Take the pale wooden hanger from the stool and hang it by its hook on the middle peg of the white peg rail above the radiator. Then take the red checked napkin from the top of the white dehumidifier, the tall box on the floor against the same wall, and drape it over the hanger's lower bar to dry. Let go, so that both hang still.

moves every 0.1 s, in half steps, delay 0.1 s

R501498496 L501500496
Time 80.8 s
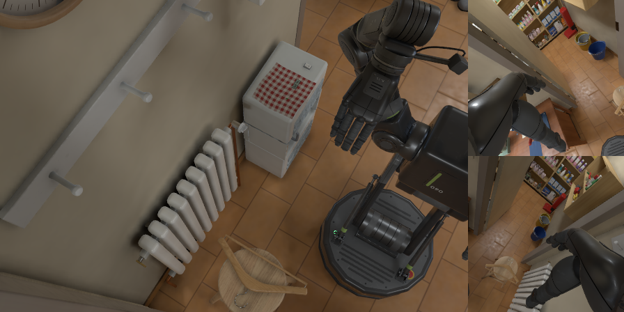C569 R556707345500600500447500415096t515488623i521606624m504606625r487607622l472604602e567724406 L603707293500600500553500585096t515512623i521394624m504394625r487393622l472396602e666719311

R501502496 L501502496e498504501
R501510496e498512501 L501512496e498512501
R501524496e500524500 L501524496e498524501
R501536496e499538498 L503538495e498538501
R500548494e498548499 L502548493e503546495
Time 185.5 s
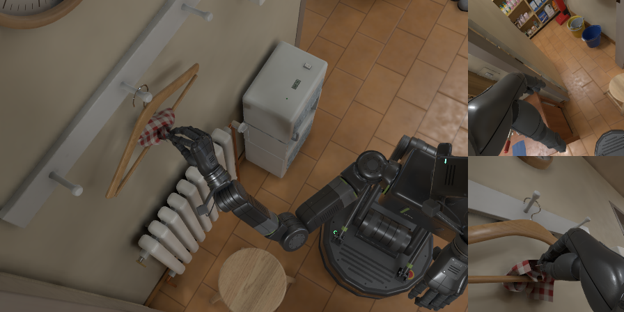C569 R447771369416505554520410539000t512546624i521550625m503550626r488547621l472549609e528855323 L595763280505600508553491585096t515512623i521394624m504394625r487393622l472396602e660769298

R483494507505498488500
R482492511505498490500
R484490511505498490500
R484492511504500491500t506528487
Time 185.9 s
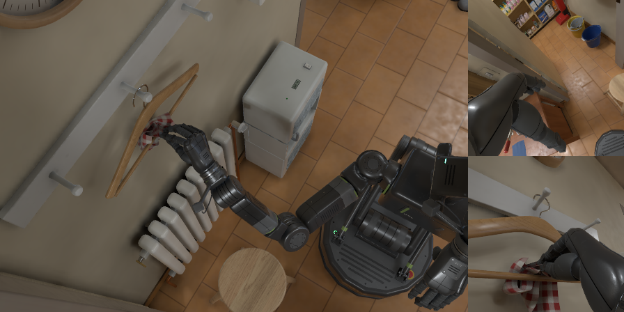C569 R444771370416509553513408537000t512546624i521550625m503550626r488547621l472549609e528851322 L595763280505600508553491585096t515512623i521394624m504394625r487393622l472396602e660769298

R486492510504500491500
R486490510504500493500
R485488513504498493500
R485488513502498493500
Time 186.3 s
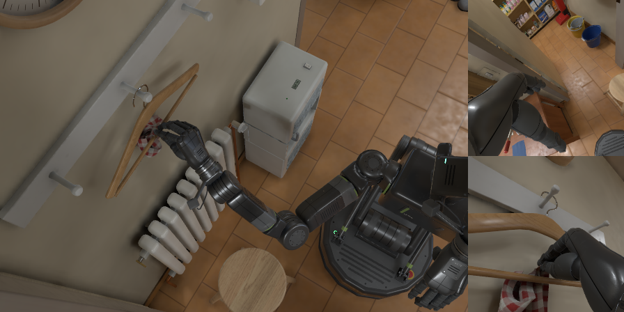C569 R440769372416513553507406534000t512547624i521550626m503550627r488547621l472549609e528846323 L595763280505600508553491585096t515512623i521394624m504394625r487393622l472396602e660769298

R486488515502498493500
R487490512502500493500
R487490512503500495500
R487492512503500495500
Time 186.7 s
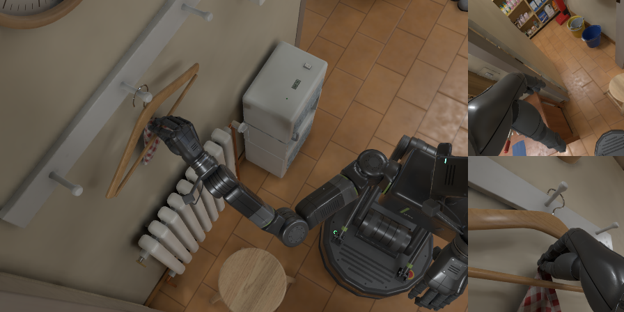C569 R436768375417517553502406533000t512547624i521550626m503550627r488547621l472549609e527841324 L595763280505600508553491585096t515512623i521394624m504394625r487393622l472396602e660769298

R487492512
R487494514502498499500e487498520
R489494514
R491496513502500499500
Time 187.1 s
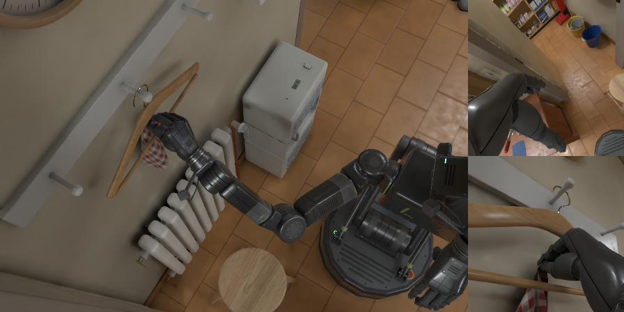C569 R433767376417518552500405532000t512547624i521550626m503550627r488547621l472549609e525839327 L595763280505600508553491585096t515512623i521394624m504394625r487393622l472396602e660769298

R494496508
R495496506502500499500
hold
R501496502
